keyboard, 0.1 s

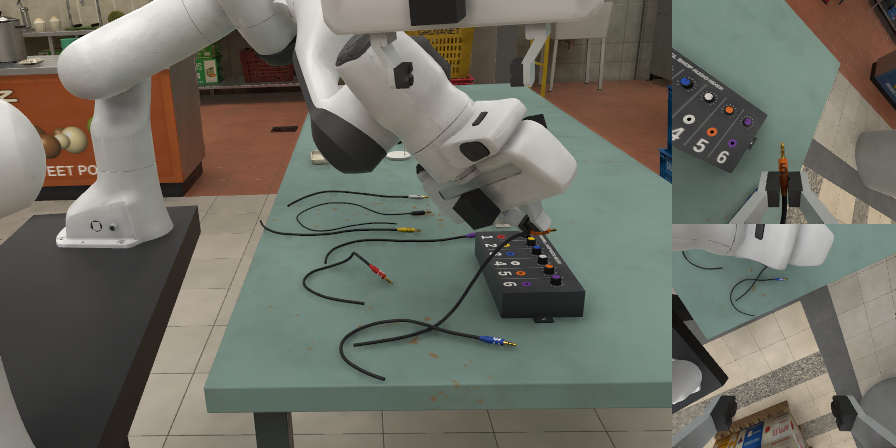R 91 71 496, 10 99 10, 90 -5 -44, 80. L 212 271 680, 68 73 -8, 41 -47 -78, 6. Camera 407, -1 36 93, 100 4 0

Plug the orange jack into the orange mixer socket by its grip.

L> w6 k7 q7 x6
